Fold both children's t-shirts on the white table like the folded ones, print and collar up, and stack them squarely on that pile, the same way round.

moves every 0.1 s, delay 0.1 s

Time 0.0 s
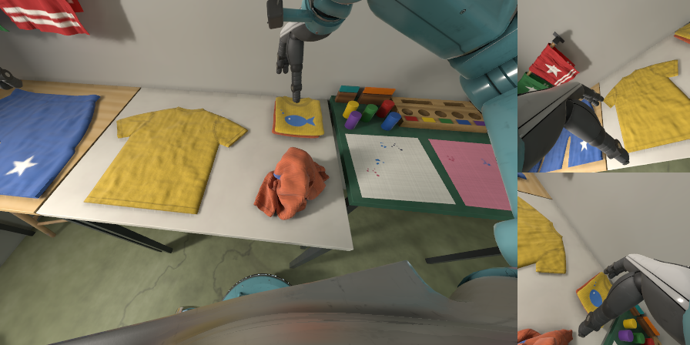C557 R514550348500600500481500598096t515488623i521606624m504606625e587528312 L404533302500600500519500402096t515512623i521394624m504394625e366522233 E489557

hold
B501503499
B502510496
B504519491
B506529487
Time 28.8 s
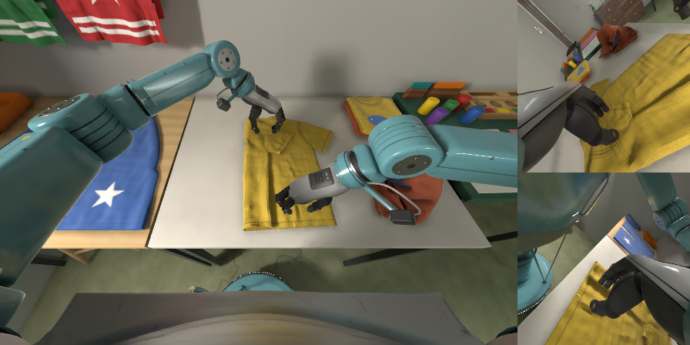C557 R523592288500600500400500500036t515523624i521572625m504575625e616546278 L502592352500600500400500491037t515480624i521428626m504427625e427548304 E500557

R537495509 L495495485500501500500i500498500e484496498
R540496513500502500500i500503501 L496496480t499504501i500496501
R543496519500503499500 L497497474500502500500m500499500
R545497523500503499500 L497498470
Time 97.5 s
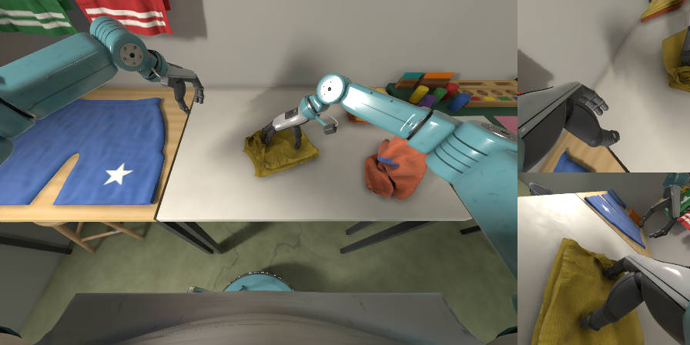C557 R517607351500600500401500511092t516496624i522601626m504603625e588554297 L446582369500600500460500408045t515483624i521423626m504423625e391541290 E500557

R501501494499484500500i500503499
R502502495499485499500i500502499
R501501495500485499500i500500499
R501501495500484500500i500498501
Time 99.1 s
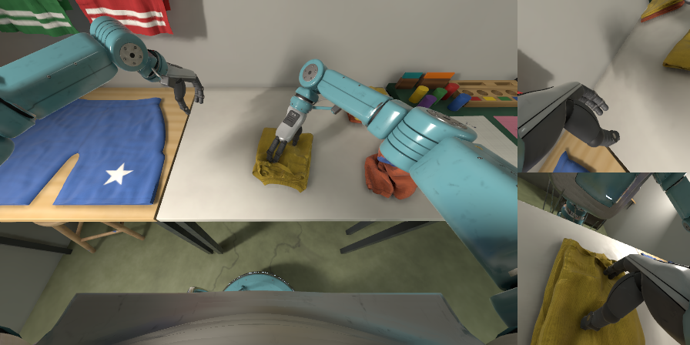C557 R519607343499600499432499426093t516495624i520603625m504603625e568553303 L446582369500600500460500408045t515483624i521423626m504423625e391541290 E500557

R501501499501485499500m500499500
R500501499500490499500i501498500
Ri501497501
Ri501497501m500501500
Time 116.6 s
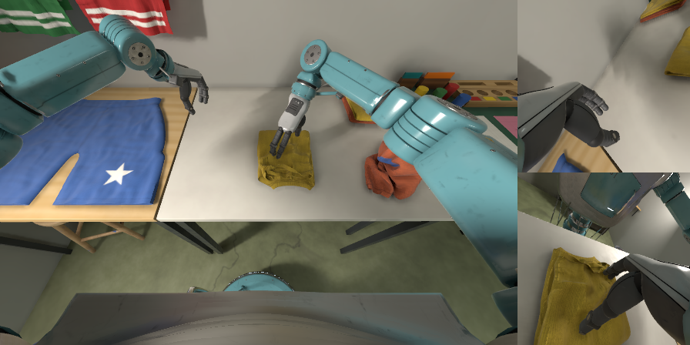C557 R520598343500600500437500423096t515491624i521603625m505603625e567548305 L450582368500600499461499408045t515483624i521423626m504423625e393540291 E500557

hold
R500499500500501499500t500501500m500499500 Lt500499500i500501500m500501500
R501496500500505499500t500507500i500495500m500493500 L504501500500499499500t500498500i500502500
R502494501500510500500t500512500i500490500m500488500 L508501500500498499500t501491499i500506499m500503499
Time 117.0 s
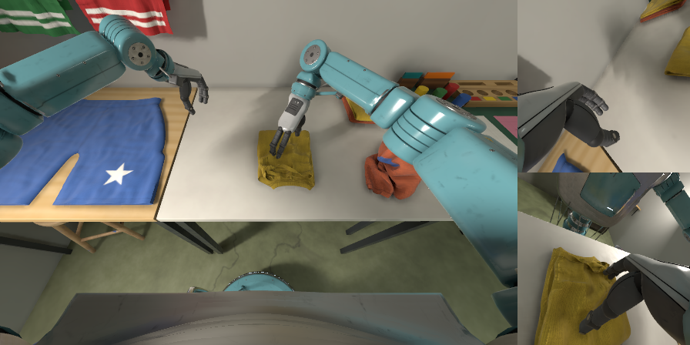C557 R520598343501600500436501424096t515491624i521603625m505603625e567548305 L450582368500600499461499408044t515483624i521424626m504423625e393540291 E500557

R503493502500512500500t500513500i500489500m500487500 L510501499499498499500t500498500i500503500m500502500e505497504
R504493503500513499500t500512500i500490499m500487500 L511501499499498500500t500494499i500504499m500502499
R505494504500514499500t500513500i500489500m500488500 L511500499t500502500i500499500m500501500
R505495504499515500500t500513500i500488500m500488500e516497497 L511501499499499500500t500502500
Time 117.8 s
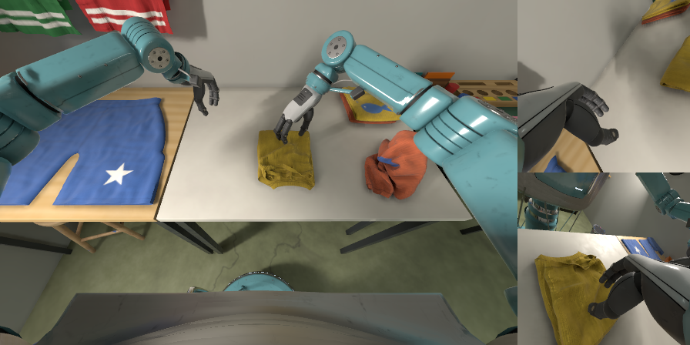C557 R523593346502600499410502456045t515517624i521578625m505577625e579548302 L459583368502600497466498406038t515480624i521427625m504427625e398540295 E500557

R507497506500517500500t500501500i500498500m500499500 L513503499499499500500
R507498506500518500500t500512498i500491499m500495500 L514503498499498500500
R506498506500518499500t500499500i500499500m500499500 L514503498499498499500
R506498506499518499500t500506499i500495499m500498500 L514504498499498499500
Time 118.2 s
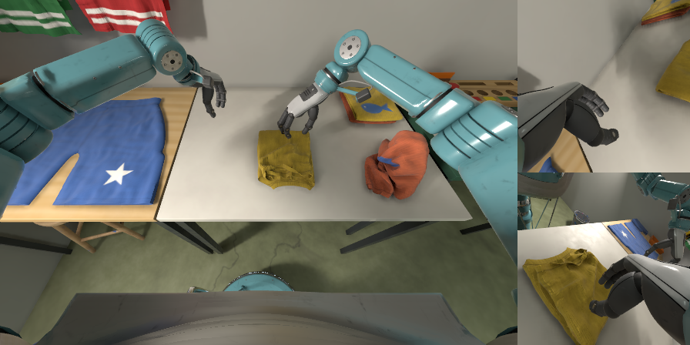C557 R526591349503600498402503481031t515526623i521570625m504573625e586548300 L465584367503600496469497405038t515480624i521427625m504427626e402541297 E500557

R506499506499518499500t500493502i500504501m500501501 L514504499498498499500
R505500506500519500500t500495501 L515504499498498500500
R505500506500519500500e513497494 L515503498
R505500506499519500500t500498500e511496495 L515504498499499499500
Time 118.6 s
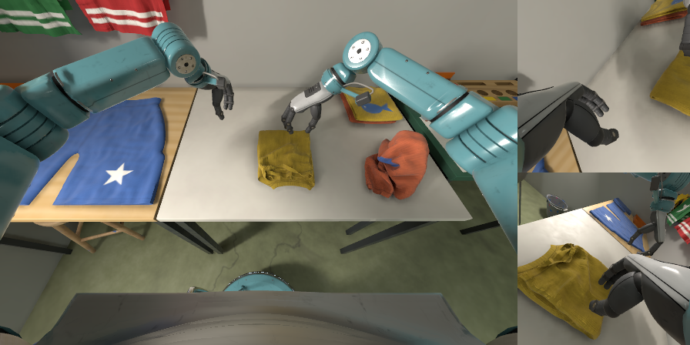C557 R529591351503600496400504509037t515521625i521573626m504573626e591548297 L471586366503600493471495404038t515480624i521427625m504427626e406542299 E500557

R504500506498518500500e509497496 L515504498
R504502506498518500500 L516505499499499499500
R504501506499518500500 L516505499499499499500
R505501506499519500500 L516505498499499499500e511499504
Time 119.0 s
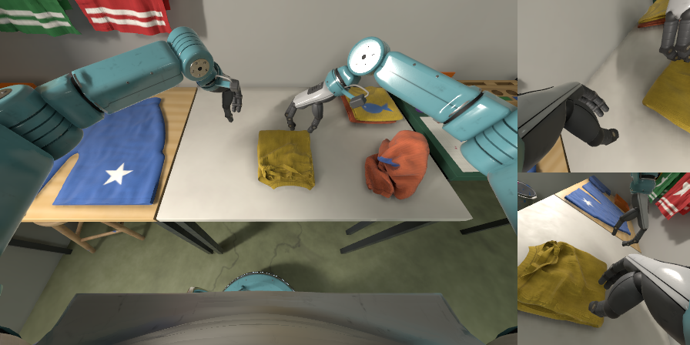C557 R531591354502600493407505536038t515520624i521573626m504573626e596547295 L478588365505600492472494404038t515480624i521427625m504427626e411542300 E500557

R504502505498518500500 L515505498499499499500
R504503506498518501500 L515505498
R503503506499518501500 L515506498499499499500
R503503505499517500500 L515506498
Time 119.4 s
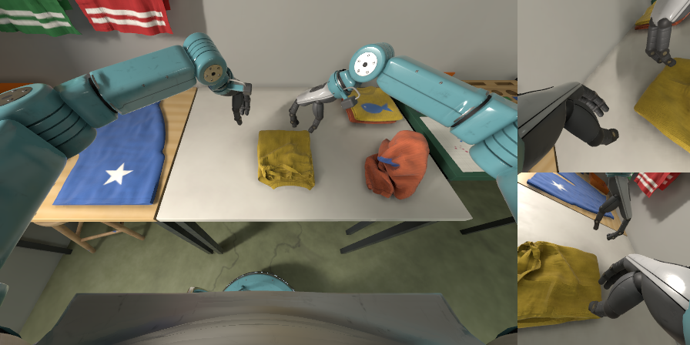C557 R532592356499600490420505560038t515520624i521573626m504573626e598546293 L485590365506599491474493404038t515480624i521427625m504427626e415543302 E500557

R503503505498516500500 L515506498499499499500
R503504505498516500500 L514506499
R503504505499516500500 L514506499499499499500
R503504505499515500500 L513506498
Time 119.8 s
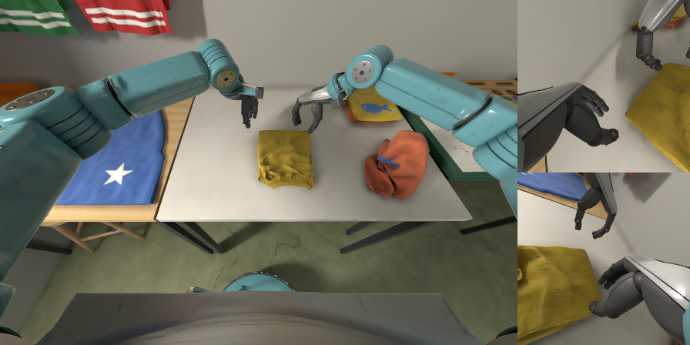C557 R533594358497599488437507577038t515520624i521573626m504573626e599546293 L491593364507599489475491404038t515480624i521427625m504427626e420545303 E500557

R502504504499514500500 L512506498
R501505504499513500500e499497501 L512506499500499499500
R502505504499513500500 L512506499
R502504504499512500500 L511505498499499500500
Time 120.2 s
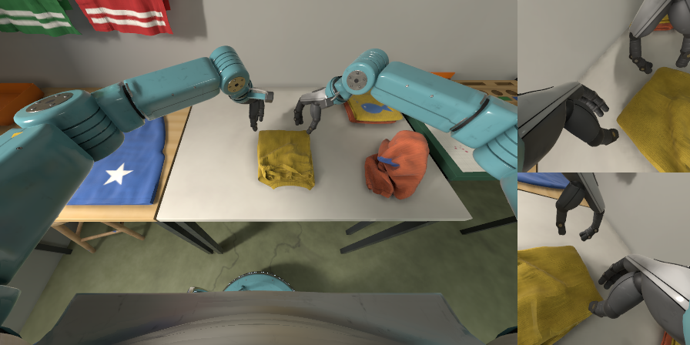C557 R534596360494599488454508588038t515520624i521573626m504573626e599546293 L496595363509599489476491403038t515480624i521427625m504427626e425546304 E500557

R501505503499511500500 L511505498
R501505504499511500500 L510505499
R501504503499510500500 L509505499500500499500
R501503503499509500500 L507504500
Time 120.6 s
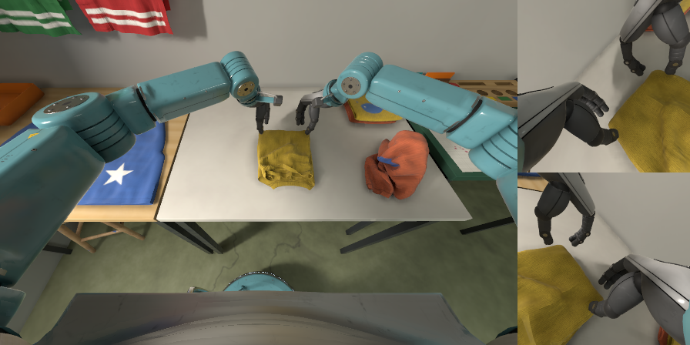C557 R535598362492599487470510595038t515520624i521573626m504573626e598547293 L501598363509599488477490403038t515480624i521427625m504427626e429547304 E500557

R500502502500505500500 L505502500
hold
hold
hold
R501512501 L500511501
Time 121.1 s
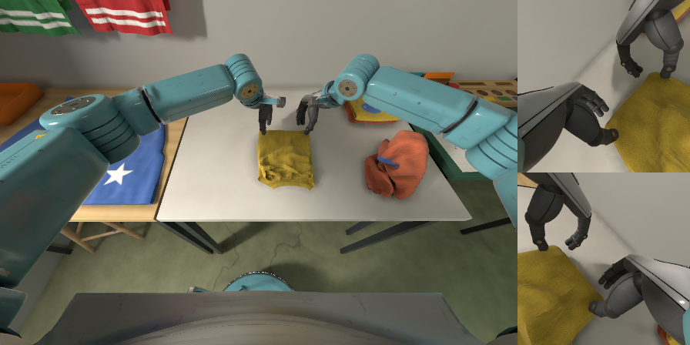C557 R535598363491599487476510597038t515520624i521573626m504573626e598547294 L503598363509599488477490403038t515480624i521427625m504427626e431548304 E500557

R501522502 L500522503
R500524503 L500524503499499500500
R499518503 L500518503e503505499
R499511501 L500510502
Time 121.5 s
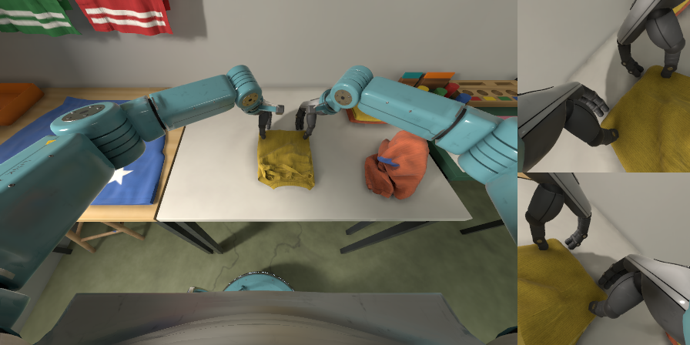C557 R535605363491599487476510596038t515520624i521573626m504573626e597550294 L503605363509599487477490403038t515480624i521427625m504427626e432551304 E500557

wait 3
L500501500
Lt499500501
L500501500
hold
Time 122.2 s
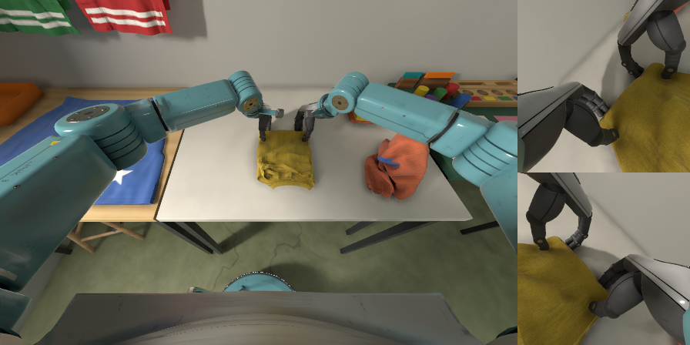C557 R535608364491599487476510596038t515520624i521573626m504573626e596552294 L503608364510599487478489403038t515480625i521427625m504427626e433552304 E500557

Lt499499500
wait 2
L500502500
R500501500
R500502500
Lt500500499
R500502500
L500502500
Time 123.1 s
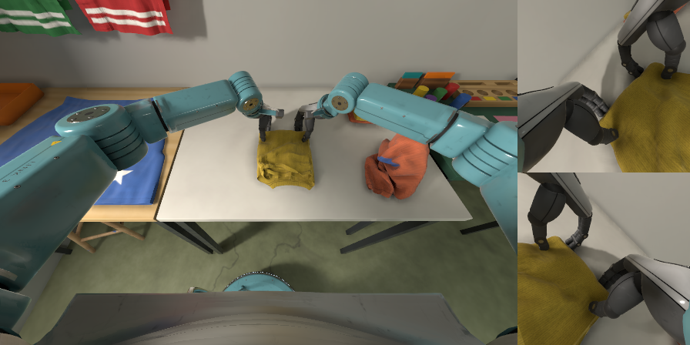C557 R535608364491599487476510597038t515520624i521573626m504573626e596552294 L503608364510599487478489403038t515479624i521427625m504427626e433552304 E500557

hold
hold
Rt499500500
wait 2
Lt499500501
Rt500505500i500494500m500494500 Lt500496501i500504501m500505500
R501502499 L499502499i500504500
R501502498i500494500m500494500 L499502498t500495500i500505500m500505500
R501502497t500505500i500493500m500494500 L499502498t500494500i500507500m500506500
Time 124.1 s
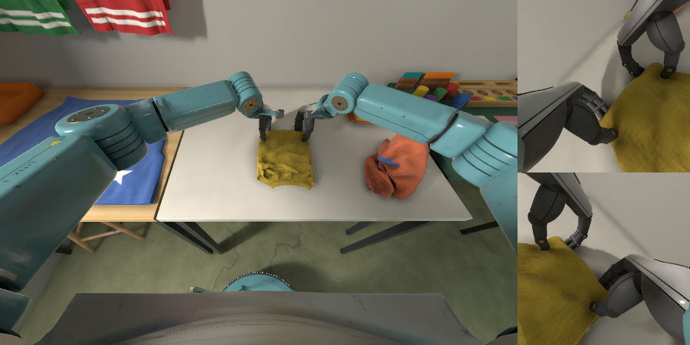C557 R535608363491599487476510596032t515522625i521569626m504569626e596552294 L503608364510599487478489403033t515478625i521429626m504430626e433552304 E500557

R501502497t500505500i500493500m500494500 L499502498t500494500i500505500m500505500
R501502497t500505500i500493500m500494500 L499502498i500506500m500506500
Rt501506500i500493500m500494500 L499503497t500494500i500507500m500506500
R501503498t501506500i500493500m500494500 L499503497t499493500m500506500
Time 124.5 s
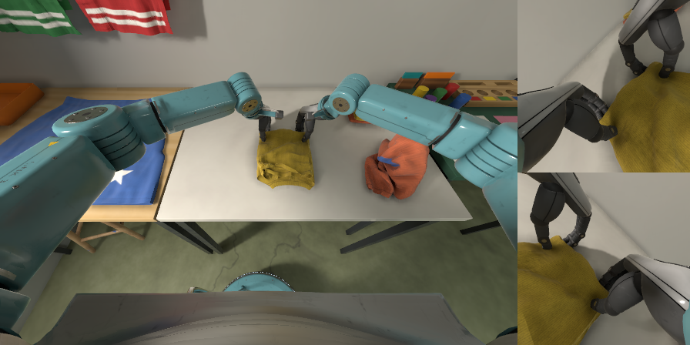C557 R535608362491599488476510597021t515526625i521562626m504563626e597552293 L503608363510599487477489403023t516474625i521435626m504436626e432552304 E500557

R501502497i500492499m500494499 L499502498t499493499i500507499m500506499
R502503497t500507500i500491499m500494500 L499502498t500492499i500508499m500506499
R502503497t500507499i500491498m500494499 L499503498t500492499m500506499
Rt500505499i500492498m500494499 L498503498t500498500i500506500m500505500
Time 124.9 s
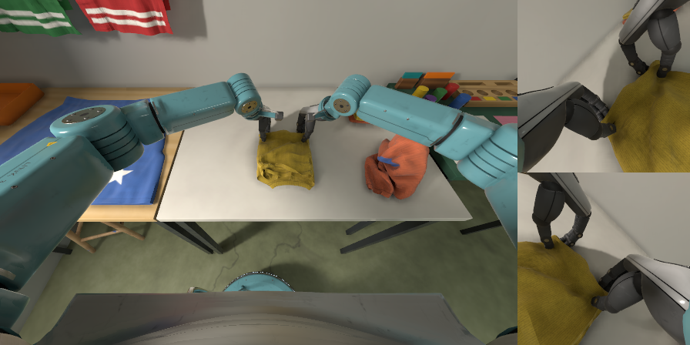C557 R535608361491599488476510597011t515530625i521556627m504556626e598552293 L502608362510599487477490403012t515469625i521442626m504443625e431552304 E500557

R501503497t500502499i500496499m500493499 L498503497t500499499i500507499m500506500
R502503497 L498503497i500508499m500506500
R502503497m500494499 Li499509498m500507499
Rt500515496i498489496m500496497 L499502499t500492498i499507498m500503498
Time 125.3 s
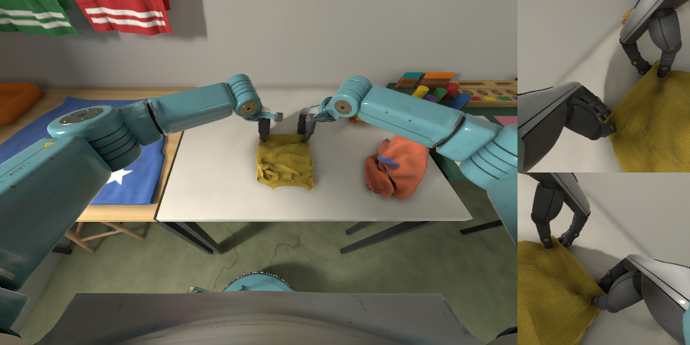C557 R535608360491599488476510597008t516530625i522554627m504551626e599552292 L502608360510599487477490403009t516470625i522445627m504447627e430552303 E500557

Rt502528490i498481492m501492495 Lt501478494i498513495m500507496
R502502500t503538484i497475488m501489493 Lt503466487i498520490m501510494
Ri499476488 L499503500t504462483i497522488m501512493
Lt504463483m501512493
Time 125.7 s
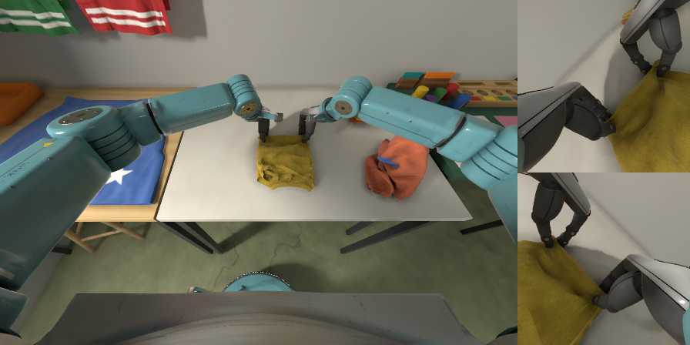C557 R535608360490599488476510596004t515532625i518551626m505551626e599552292 L502607360510599487477490403004t515469625i521450625m504449626e430552303 E500557

Rt503536483i498475487m500488493
Rm500487493
Lt504464484
Li497523489m503512494
hold
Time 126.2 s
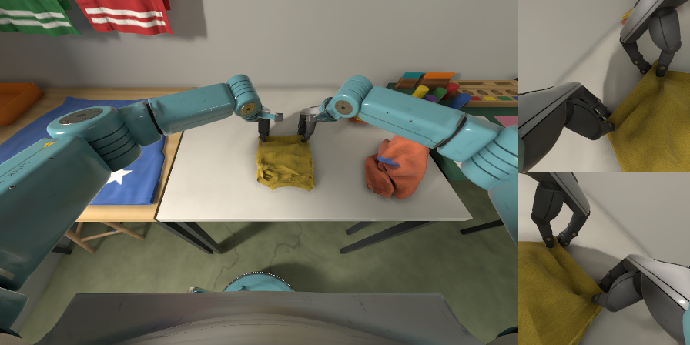C557 R535608360491599487476510596003t516533625i522551626m505551626e599552292 L502608360510599487477490403002t515467624i522450625m502449625e430552303 E500557

Li497524488m504513494
Lt505463483
Lt505462483m504513493
R501502500 L499502500i497523488
R501498499 L499498499
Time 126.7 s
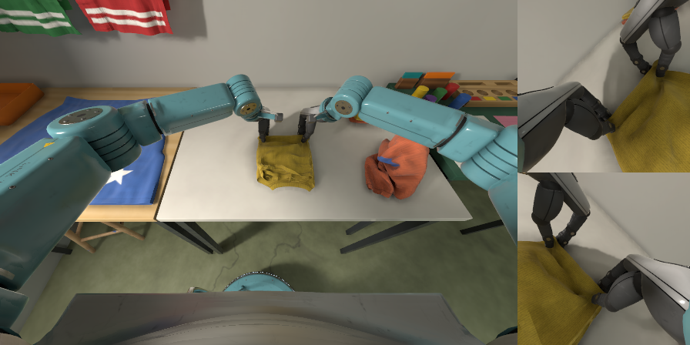C557 R535608360491599488476510597003t517533625i522551626m506552626e599552292 L502608360510599487477490403002t515468625i521451625m501450626e430552303 E500557

R501493499 L499494498500501500500m504513493
R501490499 L500490497
R500487498 L500487497
R500485498 L500486497m504514493
